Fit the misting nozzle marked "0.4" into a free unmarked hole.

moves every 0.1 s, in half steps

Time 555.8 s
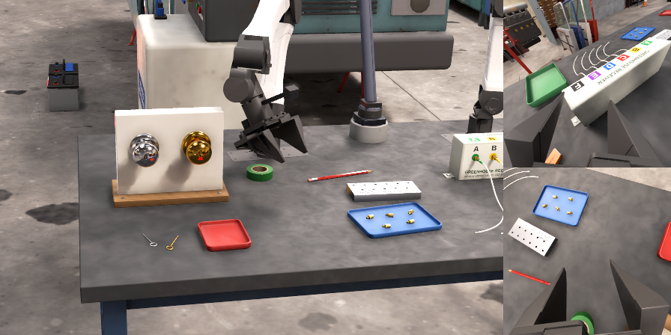C523 R525669669542581459434496425075 L689668727473535410413531538075

R500500500500500500494
R502502497502494504500
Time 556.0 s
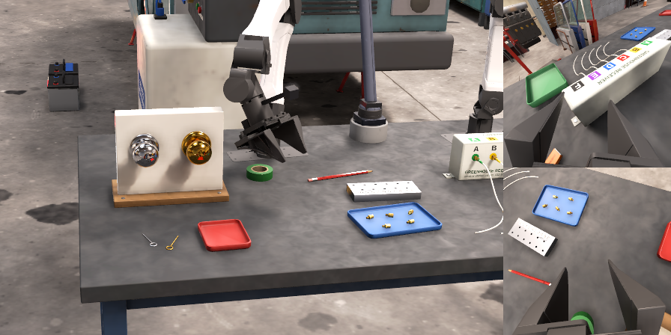C523 R525669669542581459434496425070 L689668727473535410413531538075

R506504495506486512494
R511506488507478520500
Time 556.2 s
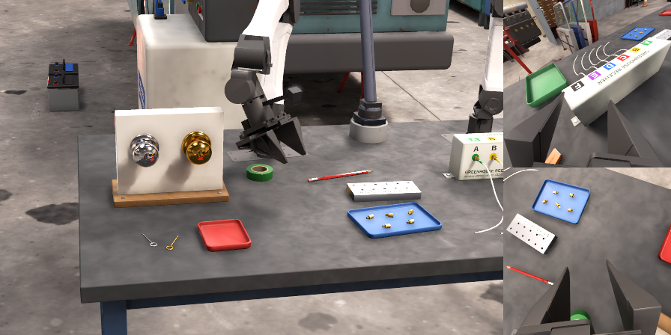C523 R526670669541583463438495421064 L689668727473535410413531538075

R519504481507474525494
R526508477507472528500
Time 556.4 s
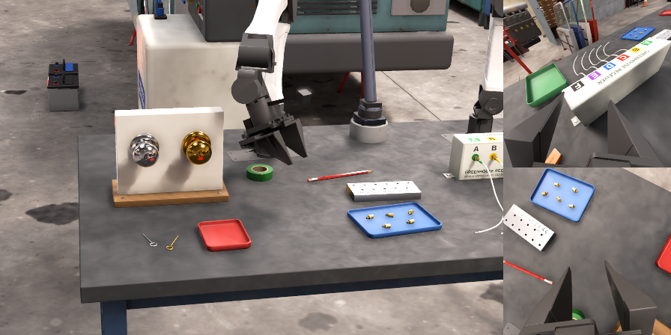C523 R528670667537587467446492416058 L689668727473535410413531538075

R535510476509470529494
R539512474508470526500
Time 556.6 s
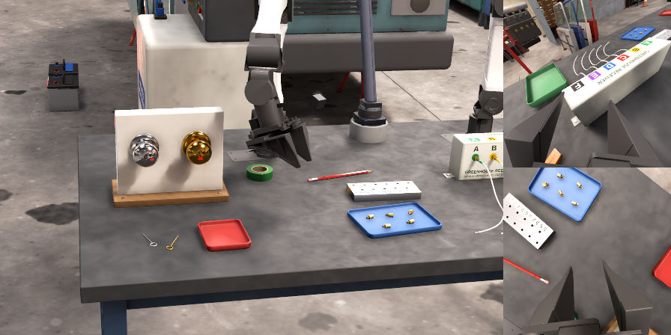C523 R532671664531591473455489411052 L689668727473535410413531538075

R541510471508470526495
R542510469507470528500
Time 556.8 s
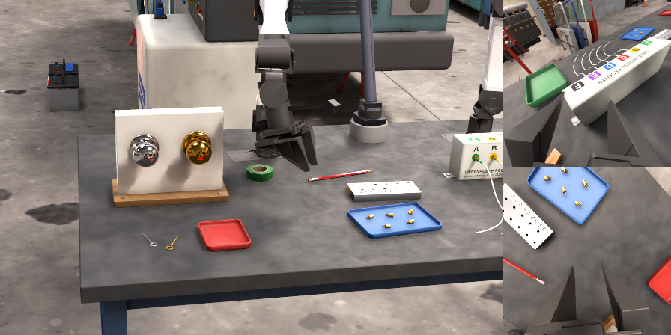C523 R536672661526594477464487408047 L689668727473535410413531538075

R542510466507468528494
R544512467506468526500
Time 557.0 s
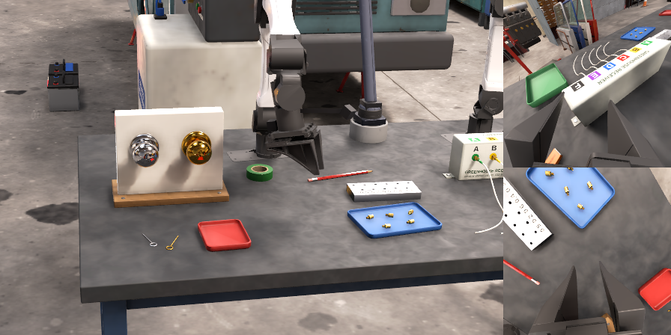C523 R540673657519596481475486404041 L689668727473535410413531538075

R545514466506468526494
R546514467506468526500
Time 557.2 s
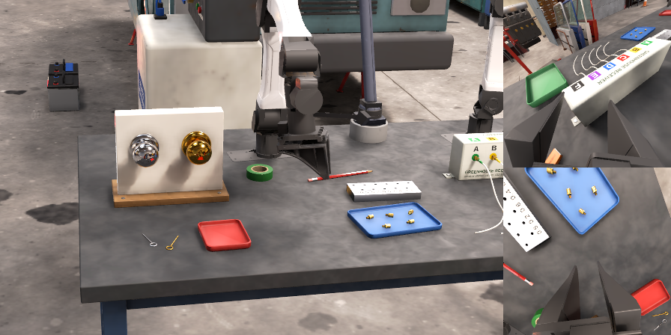C523 R543674655515597482483485403035 L689668727473535410413531538075

R549516464506468526494
R549518464506468526500
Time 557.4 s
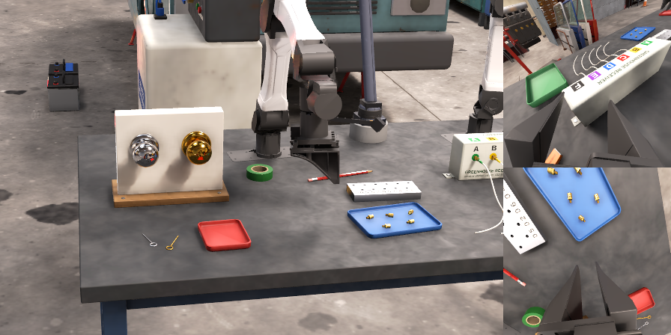C523 R548675651508598484494485401029 L689668727473535410413531538075

R546520467506468526496
R547520470504468528500
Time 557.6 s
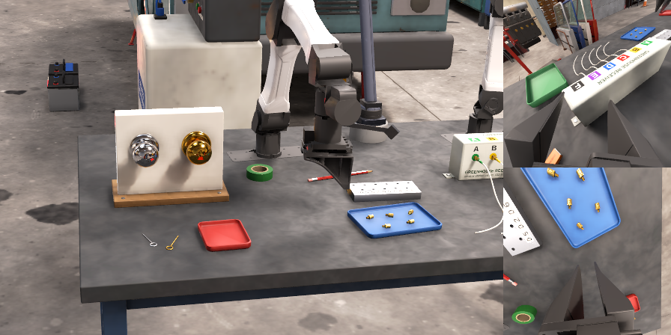C523 R554677646500599486508486401025 L689668727473535410413531538075

R546518471503468527500
R544520473503468527500
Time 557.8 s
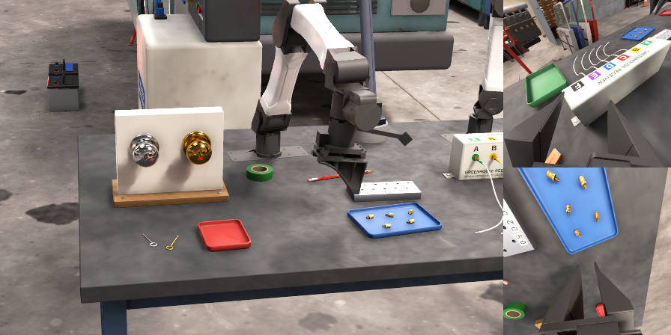C523 R558678643493599485519487403025 L689668727473535410413531538075

R543524475503468527500
R538526478503468527500
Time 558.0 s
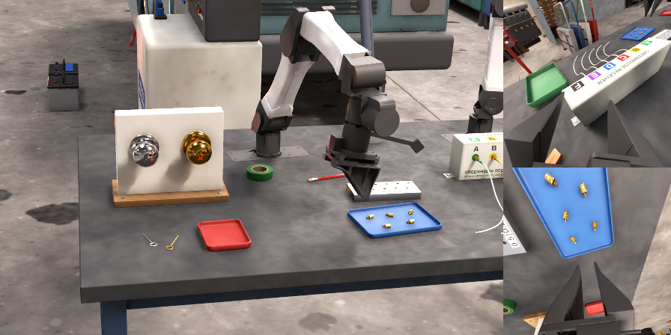C523 R562680640486598484529488405025 L689668727473535410413531538075

R533528479503468527500
R527528480503468527500
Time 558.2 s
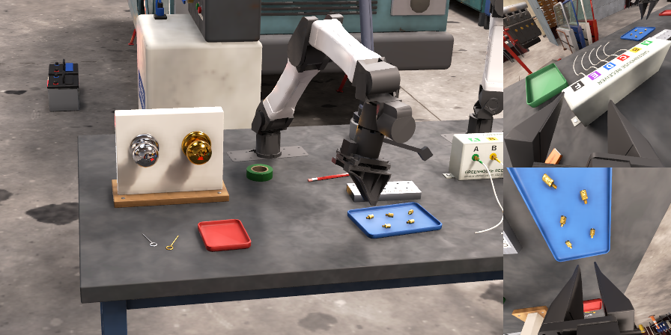C523 R565682638480596482540491409025 L689668727473535410413531538075

R523530485503468527500
R519528491501470526500
